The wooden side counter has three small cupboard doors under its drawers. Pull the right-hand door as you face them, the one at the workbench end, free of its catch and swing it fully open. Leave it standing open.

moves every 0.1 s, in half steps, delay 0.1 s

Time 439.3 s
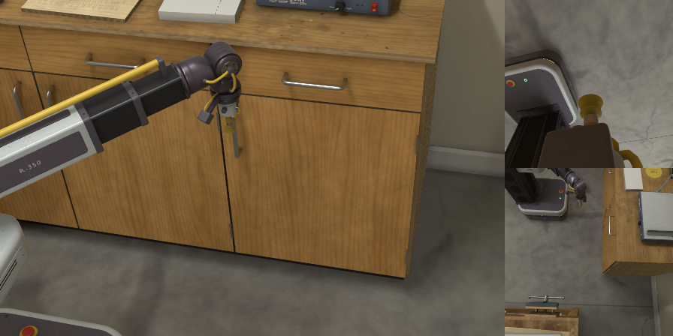C542 R470799617500600500597500475040e448754606

hold
R501502504503500500500
R501506510509500498500
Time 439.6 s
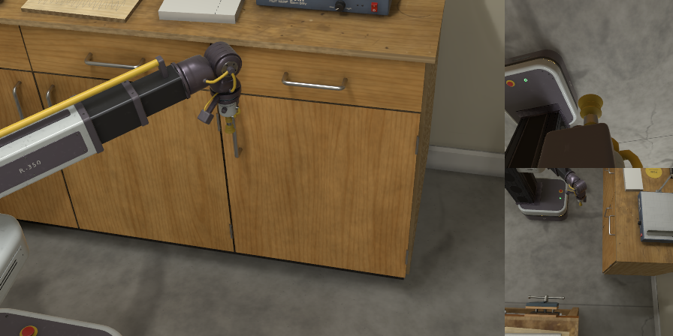C542 R470799617500600500597500475040e448754606

R502512520517500495500
R502520530526500493500
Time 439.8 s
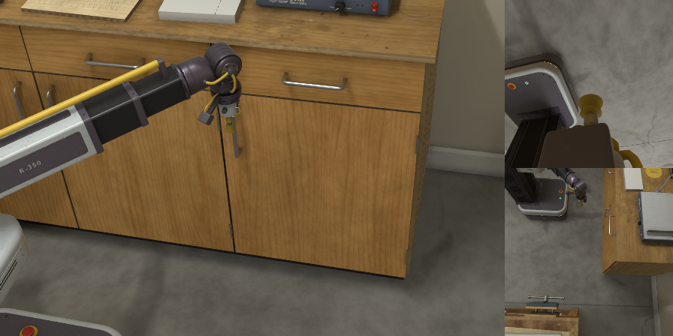C542 R470799618501600504597500475040e448754606

R505526539533500492500
R506530543537500491500
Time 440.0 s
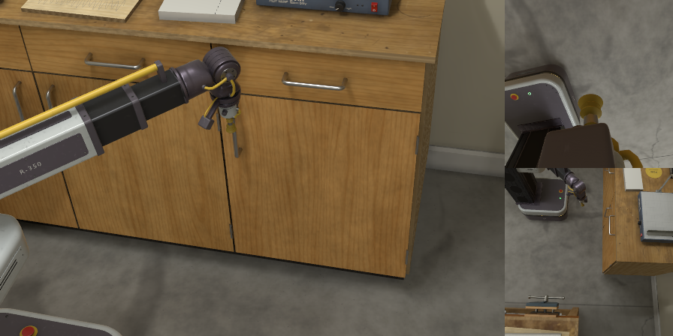C542 R471802622503599513597500475040e447756605

R506532546540500491500
R504534547540500491500
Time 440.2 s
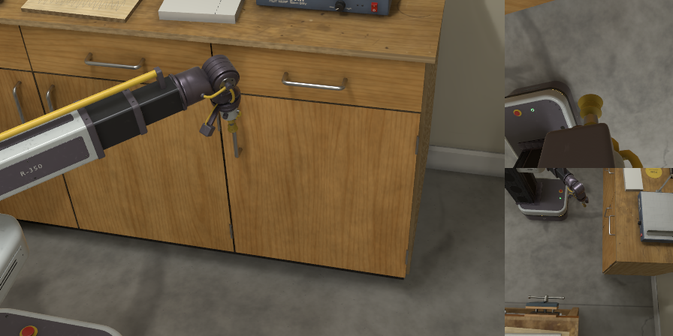C542 R471805626507596526597500475040e446759603

R506534546539500490500
R504534544540500488500
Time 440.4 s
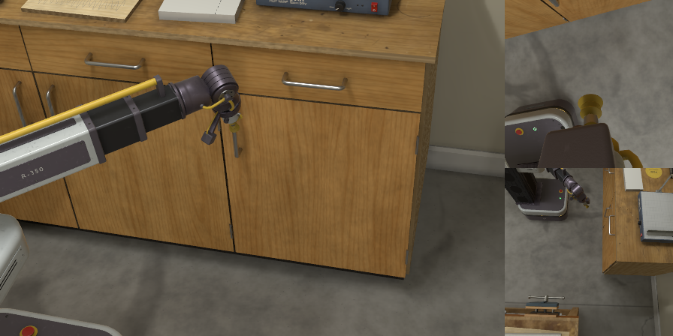C542 R472808631510592538597500475040e445764602

R504532544542500490500
R503532546540500491500
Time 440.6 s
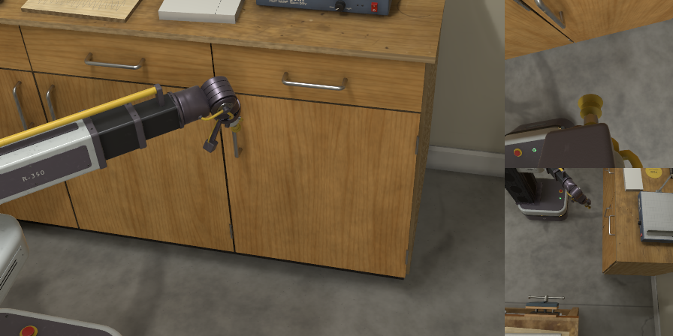C542 R472812635513585550597500475040e444769601

R504534547540500491500
R506532546539500490500
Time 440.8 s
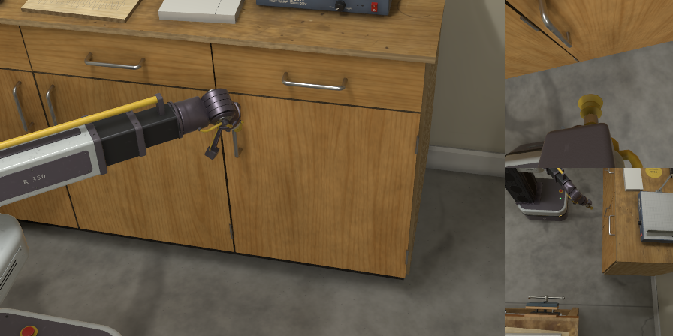C542 R473815640516577562597500475040e443775599

R506530546539500490500
R506530546540500491500
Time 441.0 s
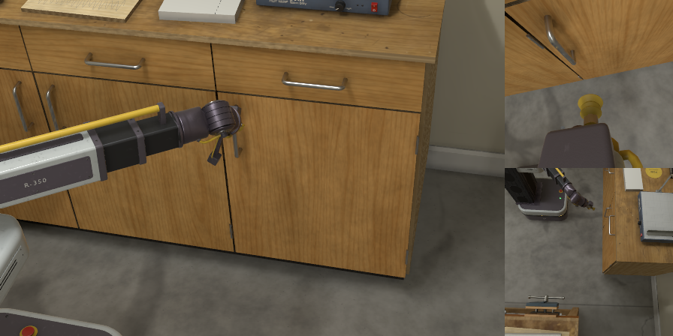C542 R474818644519568571597500475040e442781599

R506530546540500491500
R506530546540500491500
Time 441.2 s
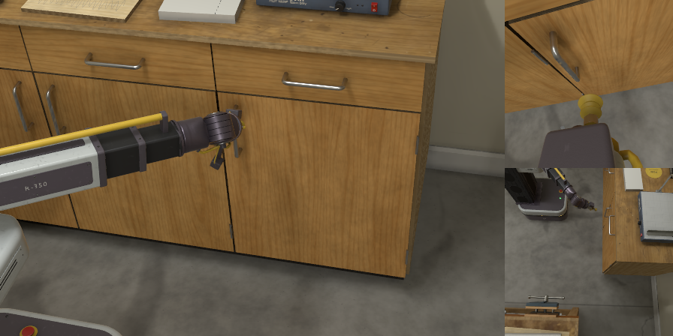C542 R474821649521557580597500475040e442788600

R506526546539500490500
R506524546539500490500
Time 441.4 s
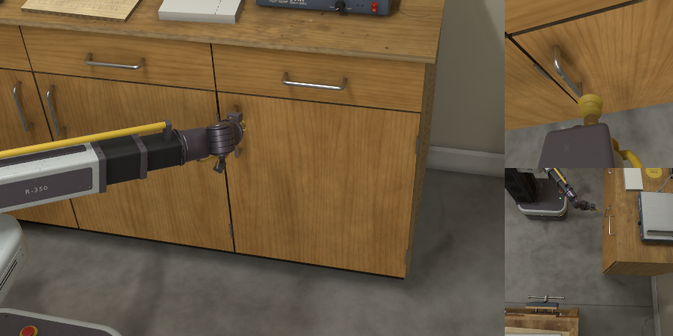C542 R475824653522545587597500475040e442795601

R507522547540500491500
R508522549540500491500
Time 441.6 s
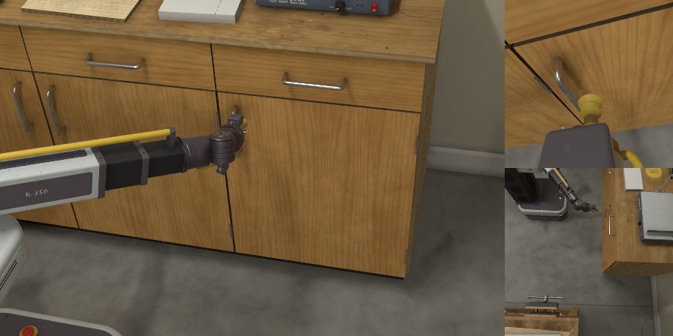C542 R475826658524532592597500475040e442802602

R509518546537500491500
R507514542535500491500
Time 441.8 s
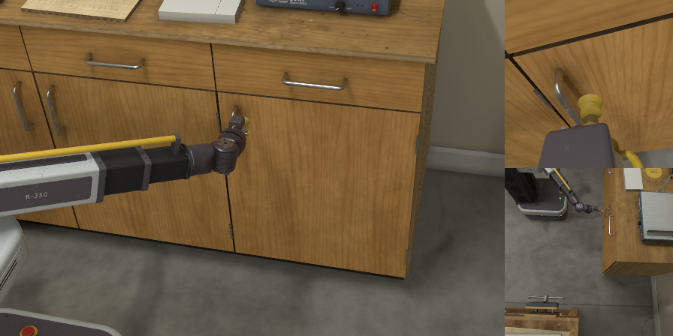C542 R476828663525519595597500475040e443810605

R507510532529502493500
R504506523520502496500
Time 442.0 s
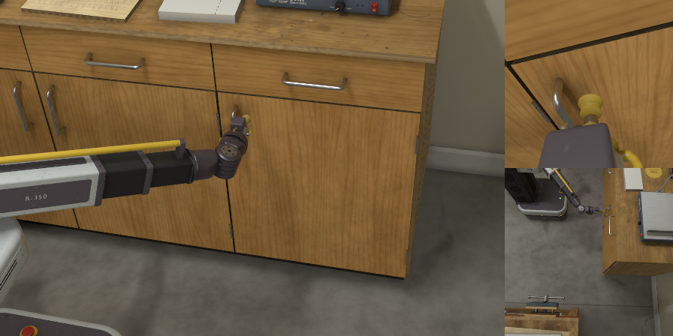C542 R477830666525508596597500475040e444816608

R502502511511500498500
hold
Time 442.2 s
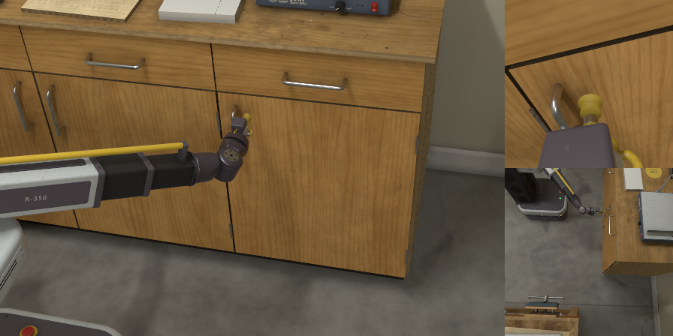C542 R478830668526501597597500474040e445820610

R500500500
hold
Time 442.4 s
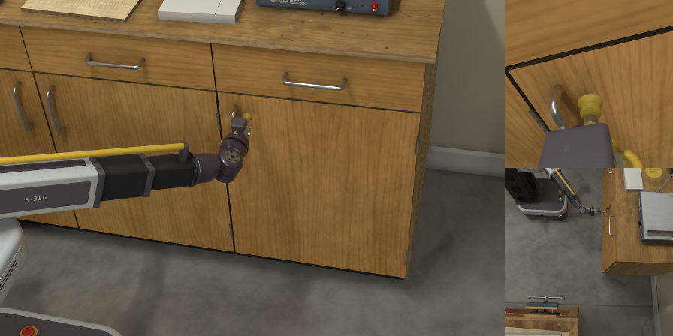C542 R478830669526500597597500474040e445822611

hold
R502500511500500500460
R504500526
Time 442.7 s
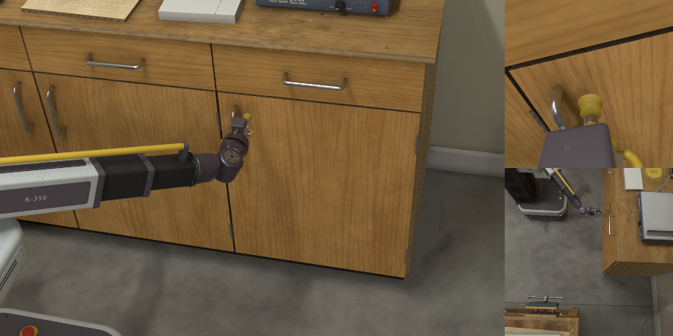C542 R478830669526500597597500474040e445821611

R509500543
R513500550
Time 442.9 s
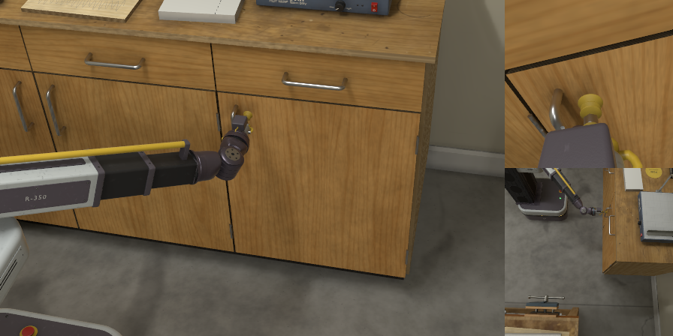C542 R478830672526500597597500474000e445822613

R511500546
R508500536
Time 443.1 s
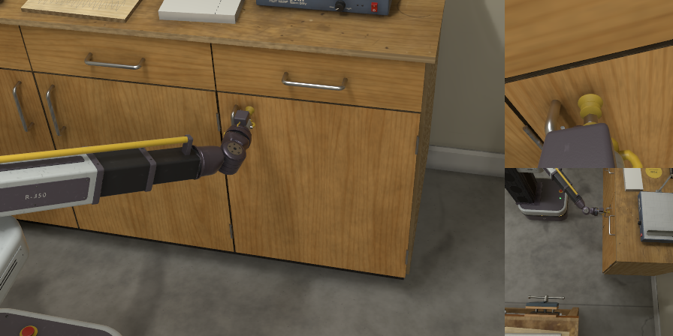C542 R480830677526500597597500474000e447822617

R506498524
R503498519
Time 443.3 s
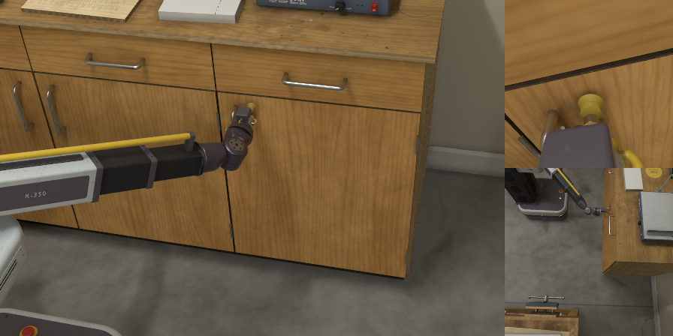C542 R481830680526500597597500474000e448822620

hold
hold
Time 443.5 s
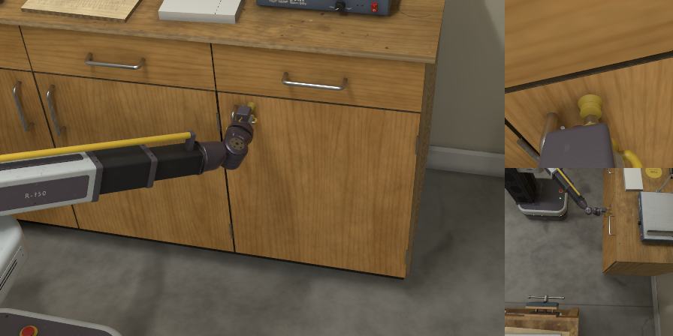C542 R481830680526500597597500474000e448822621

R504498510
R502498509
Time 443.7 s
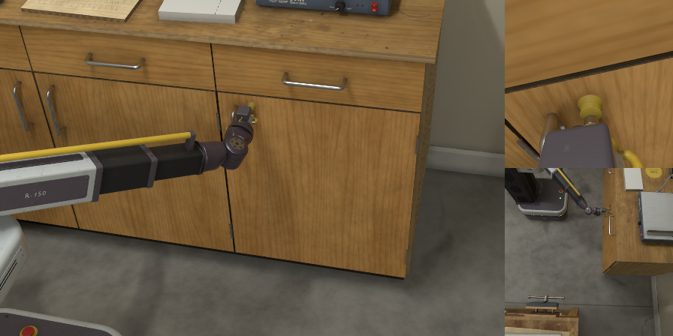C542 R481830680526500597597500474000e448822621

R501498501500498500500
R498498491500496500500
R494498478500494500500
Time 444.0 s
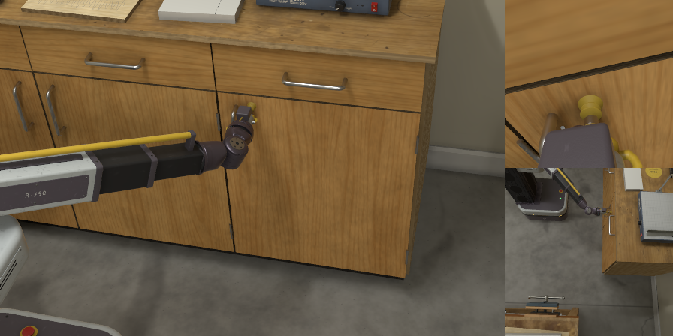C542 R481830680525500597597500475000e448822621

R491498463500490500500
R488498444500486500500
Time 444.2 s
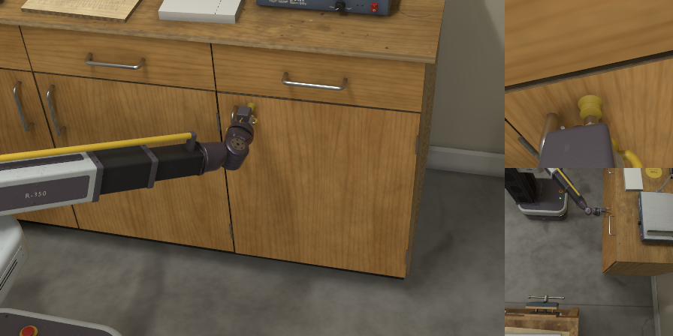C542 R480830679524500597597500476000e449822620

R486498427500482500500
R487498410500478500500
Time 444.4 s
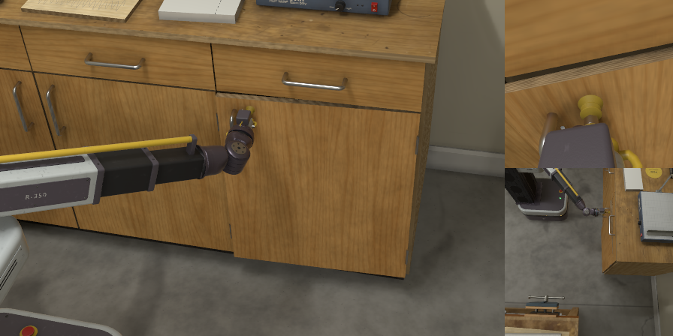C542 R479830675519500598598500481000e450822616

R491498396500474500500
R496500386500470500500
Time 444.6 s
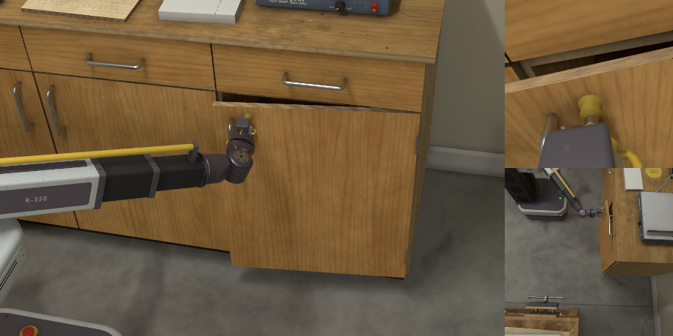C542 R478830666512500599599500488000e451822608

R500500385500470500500
R507500384500470500500
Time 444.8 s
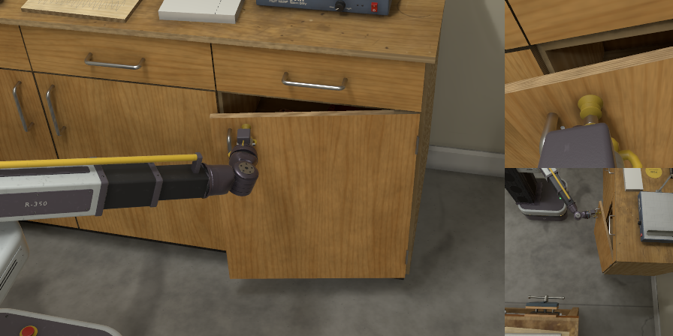C542 R477830655502500600600500498000e454822598

R512500387500470500500
R521500388500470500500
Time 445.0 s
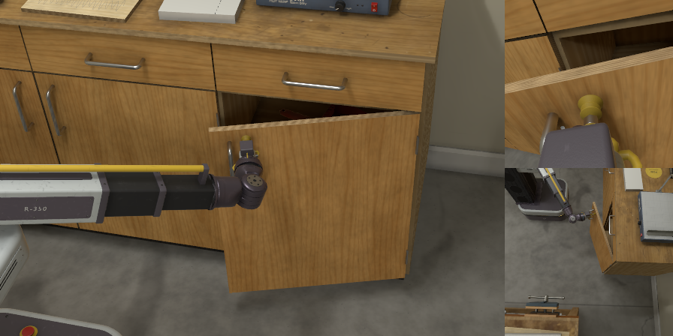C542 R477830644492500600600500508000e459822588

R525500390500470500500
R531500393500470500500
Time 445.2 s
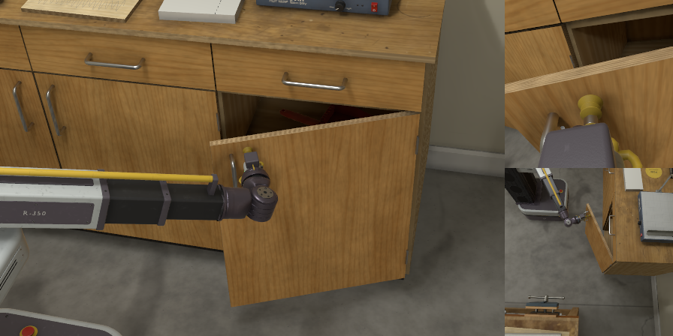C542 R479830633481500598598500519000e465822580

R534500400500472500500
R532500416500476500500
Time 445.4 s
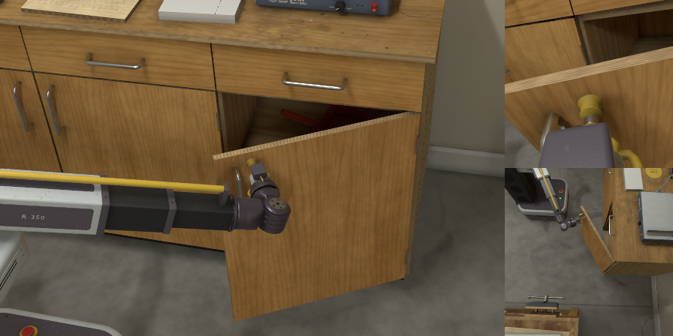C542 R481830622471500596596500529000e472822572

R530500434500482500530
R520500456500488500500
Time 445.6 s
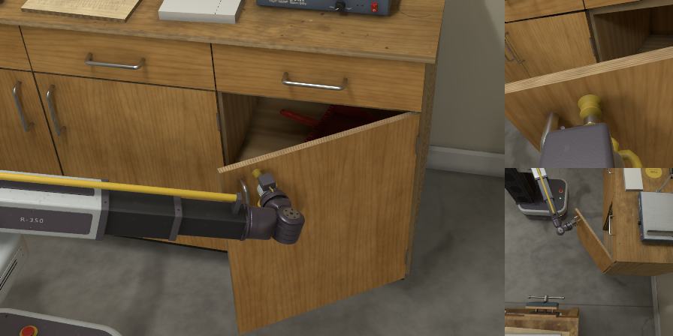C542 R484830613463500593593500537000e478822565

R514500471500492500500
hold
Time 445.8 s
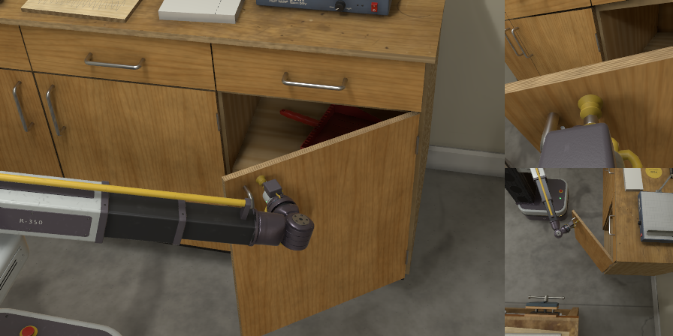C542 R486830608459500591591500541000e483822561

hold
hold
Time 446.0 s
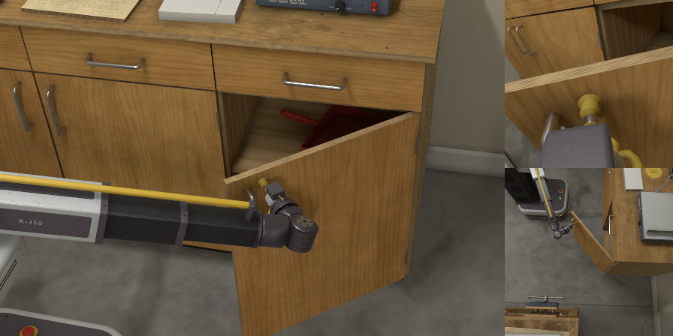C542 R487830606457500590590500543040e484823560

hold
hold
R505498493496500498500
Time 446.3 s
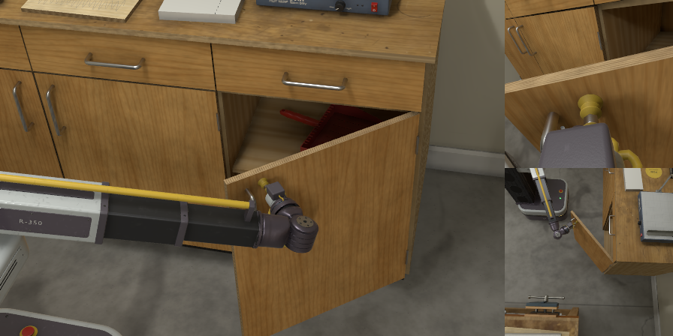C542 R487830606457500590590500543040e484823560

R508494485489500494500
R511488477479500489500
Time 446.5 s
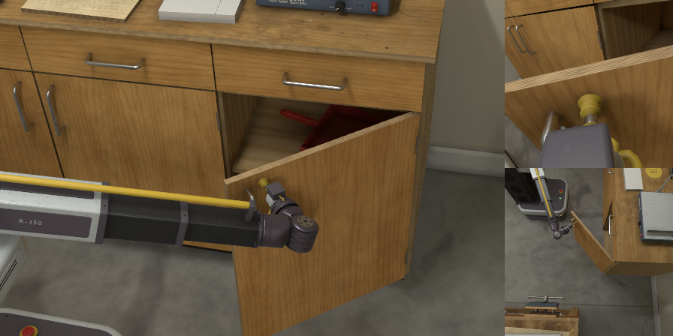C542 R487830605457502590590500543040e484822560

R513482475471500486500
R511476479467500484500
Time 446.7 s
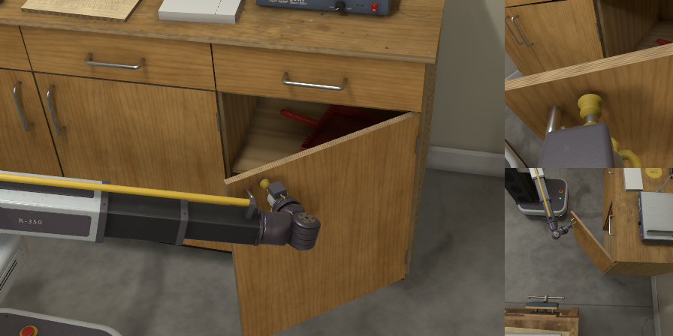C542 R489829603457511590590500543040e485818558

R508470485466500482500
R503466492464500481500
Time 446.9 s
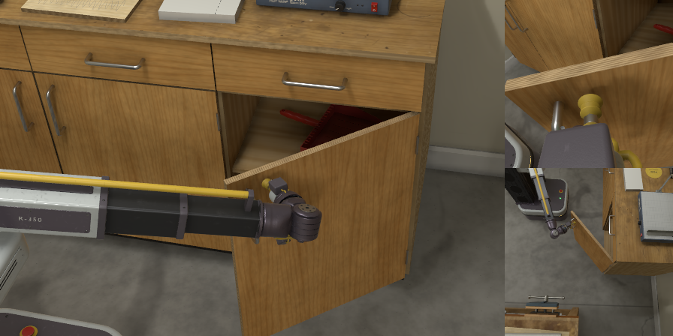C542 R490826601458523588590500543040e486811557

R500464497461500481500
R498464504463500482500
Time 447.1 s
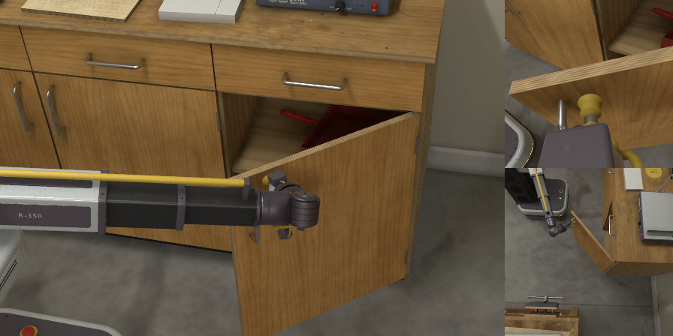C542 R490823600460537584590500543040e485803557

R495466510463500482500
R492468515463500482500
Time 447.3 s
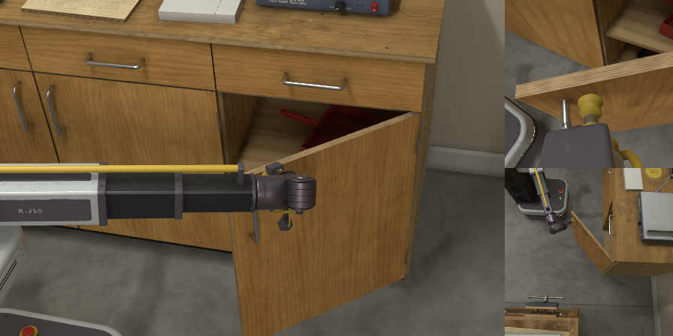C542 R490820601463550578590500543040e484794560

R490472519463500482500
R489476523463500482500
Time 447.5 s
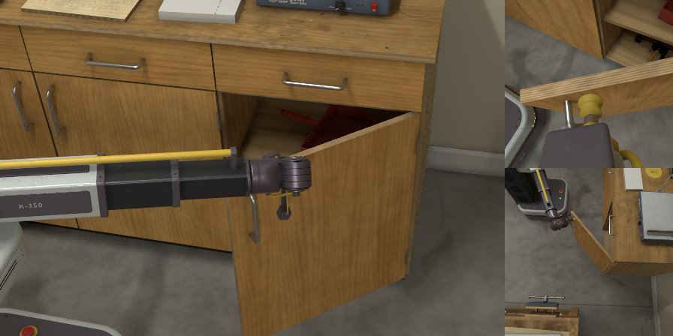C542 R489816602466562571590500543040e481786564

R487480528464500481500
R484486530464500481500
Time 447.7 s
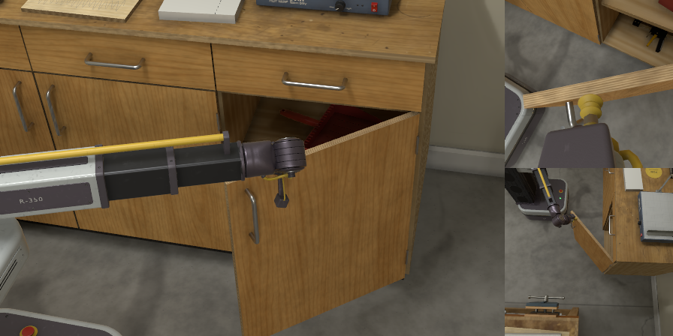C542 R488814605470572563590500543040e479780569

R484492533463500482500
R484498533461500481500
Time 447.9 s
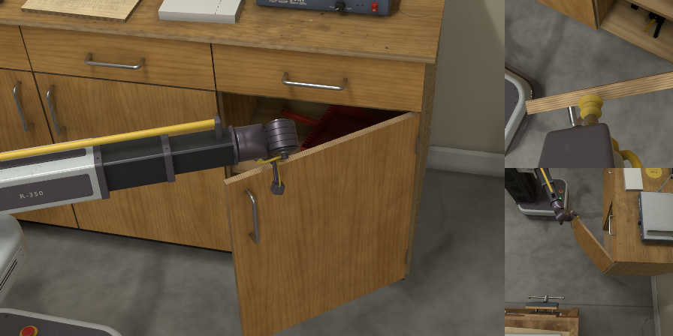C542 R486813608475581553590500543040e475775575

R484502533461500481500
R484510530463500482500
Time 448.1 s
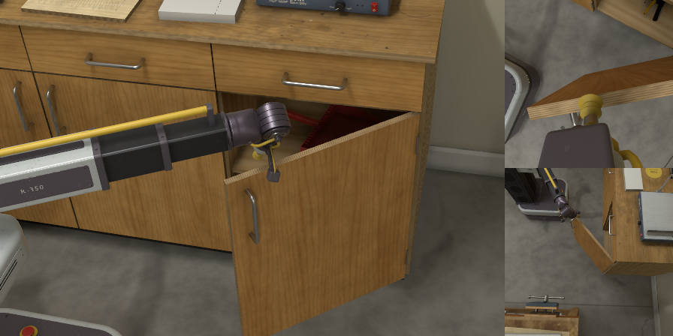C542 R485813611480589542590500543040e471771583

R487516528463500482500
R489522523464500481500
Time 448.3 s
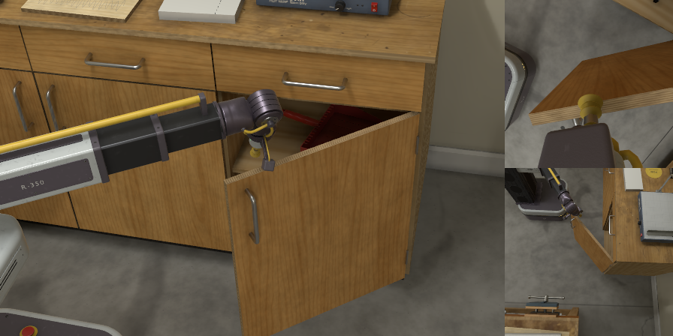C542 R483814614485594530590500543040e468769590

R490528519464500481500
R493532514463500482500
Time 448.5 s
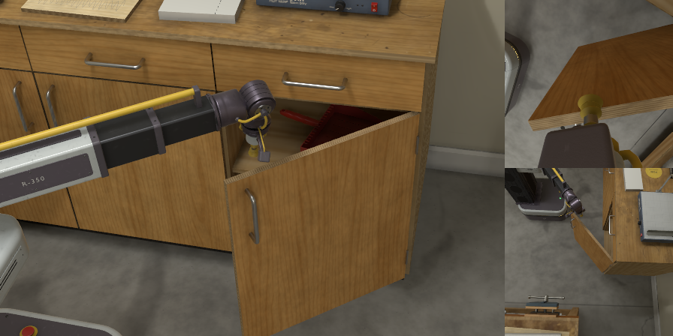C542 R482816616491598518590500543040e464769597

R495536510463500482500
R498536504463500482500
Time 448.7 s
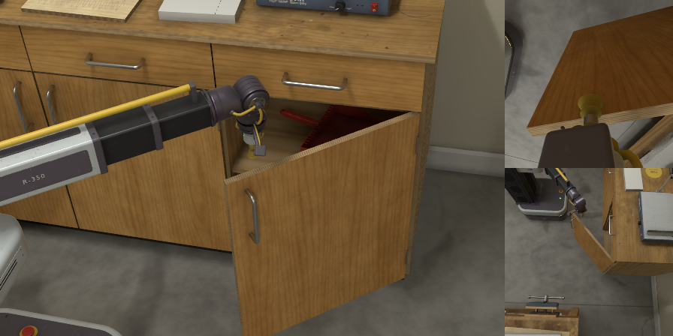C542 R482820618497600505590500543040e461771603

R500536497463500482500
R506530489464500481500
